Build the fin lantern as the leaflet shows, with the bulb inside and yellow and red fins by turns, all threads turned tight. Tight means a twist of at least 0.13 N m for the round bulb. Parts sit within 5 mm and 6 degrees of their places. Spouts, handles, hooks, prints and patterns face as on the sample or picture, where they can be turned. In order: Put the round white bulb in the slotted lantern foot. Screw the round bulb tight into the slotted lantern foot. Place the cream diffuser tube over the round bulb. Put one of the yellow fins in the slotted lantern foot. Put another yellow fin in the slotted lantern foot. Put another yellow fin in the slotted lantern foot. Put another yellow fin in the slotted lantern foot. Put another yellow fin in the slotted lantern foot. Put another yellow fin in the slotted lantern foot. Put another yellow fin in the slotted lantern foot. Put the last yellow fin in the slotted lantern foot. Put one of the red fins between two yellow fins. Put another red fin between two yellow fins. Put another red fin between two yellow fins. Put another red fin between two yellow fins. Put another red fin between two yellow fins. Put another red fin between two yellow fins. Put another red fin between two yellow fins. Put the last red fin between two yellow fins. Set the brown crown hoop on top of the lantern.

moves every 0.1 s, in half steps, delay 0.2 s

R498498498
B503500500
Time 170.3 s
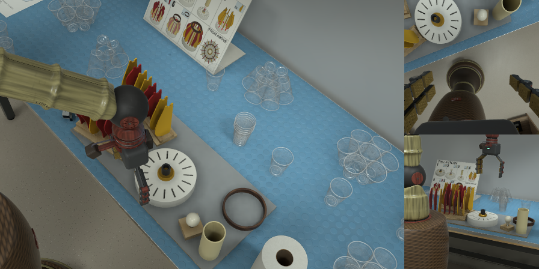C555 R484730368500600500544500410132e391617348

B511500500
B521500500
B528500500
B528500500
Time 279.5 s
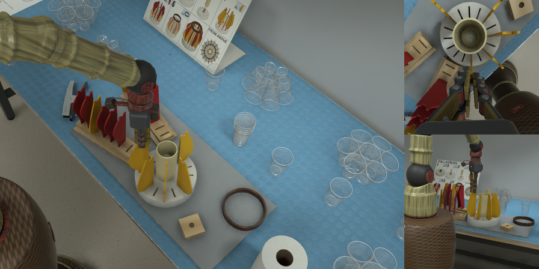C555 R485763418500600500498500400003e417628373

R498508498
R498506498
R497506497
R499504496
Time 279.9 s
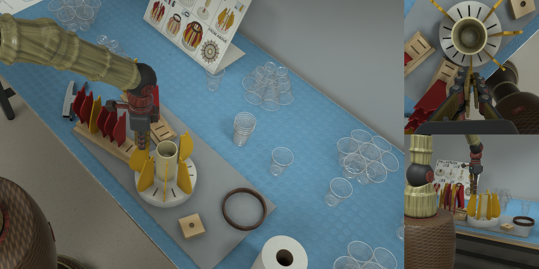C555 R485765418500600500498500400003e418629373

R499502496
hold
hold
R499498496500500500510
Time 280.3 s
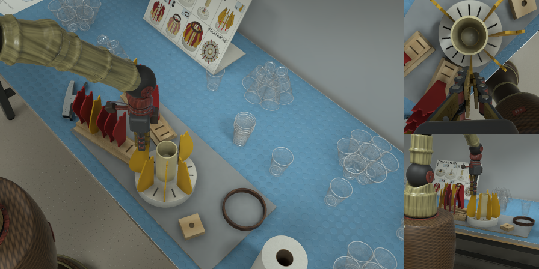C555 R485766418500600500498500400003e418629374

R499498496500500500508
hold
hold
hold
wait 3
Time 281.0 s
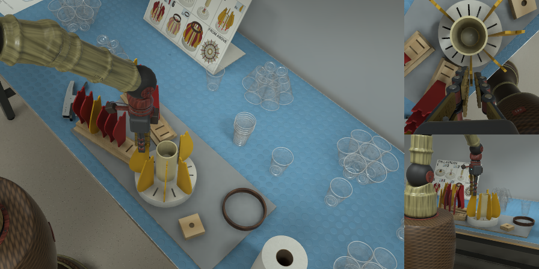C555 R485766418500600500498500400014e418629374

R498488498
R500474498
R498452500500498500500
R495432503500496500500
R476432522500484500500
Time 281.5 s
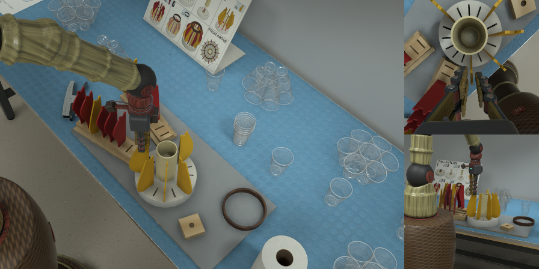C555 R485764418500600500498500400014e416628372

R448452551500464500500
R423478577500446500500
R413494589500440500500
R411500590500438502500
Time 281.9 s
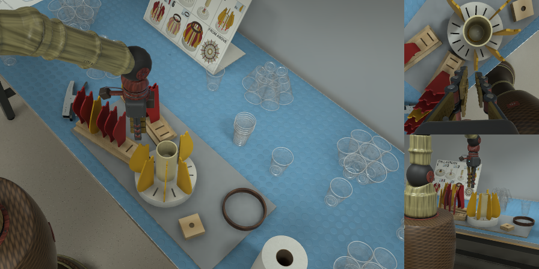C555 R478753425500600500515500401014e409624372

R411500588500438502500
R413502585502438502500
R413502585502438502500
R421506577502444502500
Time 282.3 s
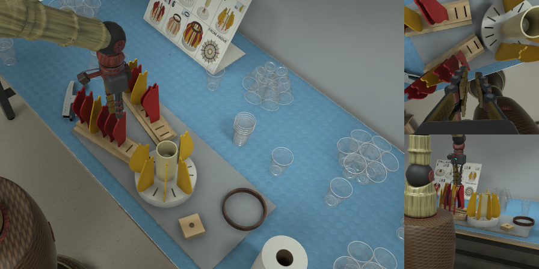C555 R460753443501600499554499416014e404625378

R433512566500454502500
R452520543500468502500
R474526522502482502500
R491520506502492502500
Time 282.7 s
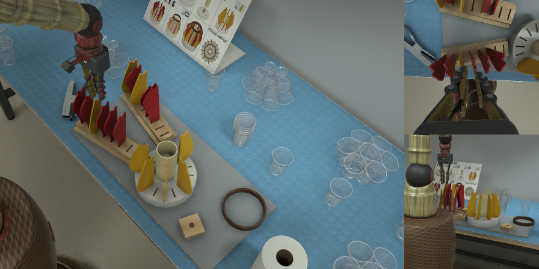C555 R447754457501600499579499438014e402626384

hold
R500498498
hold
hold
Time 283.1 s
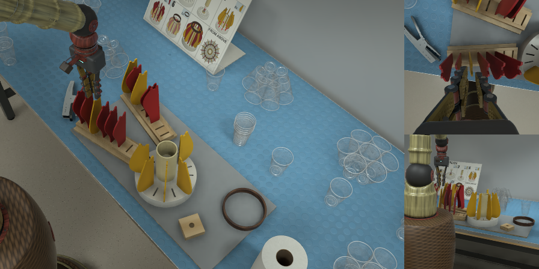C555 R444758461500600500584500445014e402628387

R499512496
R499524496
R499530496
R498526498
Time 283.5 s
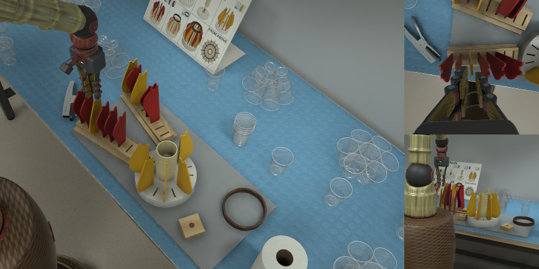C555 R444761460500600500584500445014e403629388

R496522499
R496520499
R492514500
R490512502
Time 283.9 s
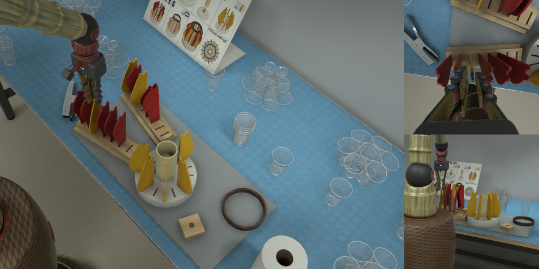C555 R443766461500600500584500445014e404630390

R492504502
R496500499
hold
hold
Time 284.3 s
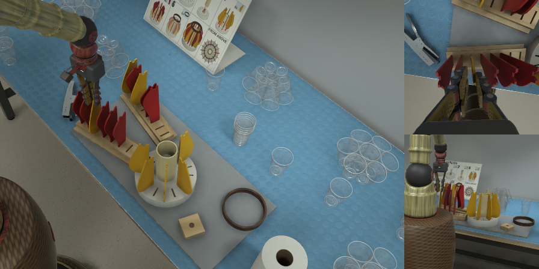C555 R442768462500600500584500445014e404631392

hold
R500496498500500500486
hold
hold
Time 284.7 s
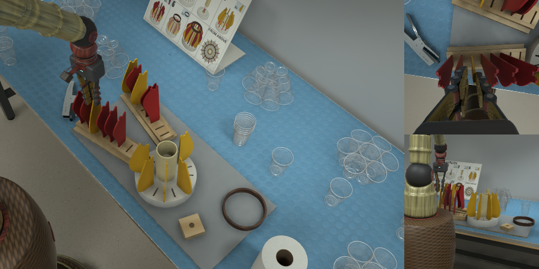C555 R442768462500600500584500445014e404631392

hold
hold
hold
hold
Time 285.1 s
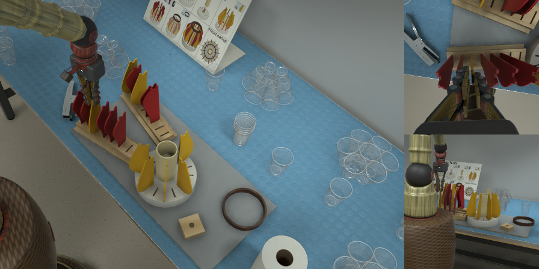C555 R442768462500600500584500445004e404631392

hold
hold
hold
hold
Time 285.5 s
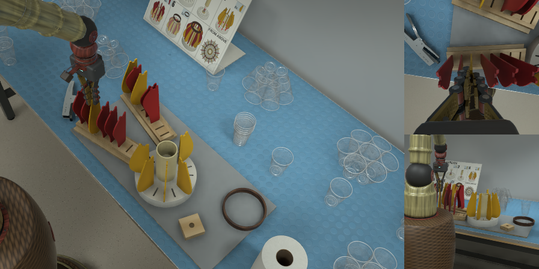C555 R442768462500600500584500445003e404631392

R499486496
R499468496
R500440498
R500416498
